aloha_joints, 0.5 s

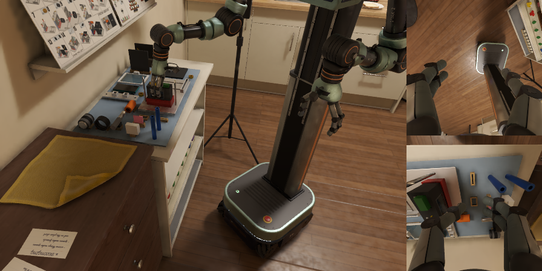R joints 10 11 85 7 -89 -43, 497 -330 165, 11 -8 -99, 75 67 3, 29, tips 0 -24 146, 12 23 147, -12 23 147. L joints -28 8 139 7 -110 96, 252 252 254, 0 0 -100, 0 -100 0, 100, tips 0 60 146, 12 -58 147, -12 -58 147. Torso joints 932. Base. Camera 997 613 789, -48 -61 -63, -79 61 2
[-0.491, 0.138, 2.421, 0.128, -1.924, 1.680, 0.79, 0.000, 0.060, 0.146, 0.012, -0.058, 0.147, -0.012, -0.058, 0.147, 0.171, 0.201, 1.491, 0.123, -1.548, -0.746, 0.23, 0.000, -0.024, 0.146, 0.012, 0.023, 0.147, -0.012, 0.023, 0.147, 0.932, 0.000, 0.000, 0.000]

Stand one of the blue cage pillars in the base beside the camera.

[-0.494, 0.136, 2.424, 0.126, -1.924, 1.679, 0.80, 0.000, 0.059, 0.145, 0.012, -0.058, 0.147, -0.012, -0.058, 0.147, 0.271, 0.020, 1.365, -0.101, -1.519, -0.733, 0.24, 0.000, -0.023, 0.146, 0.012, 0.023, 0.147, -0.012, 0.022, 0.147, 0.932, 0.000, 0.000, 0.000]
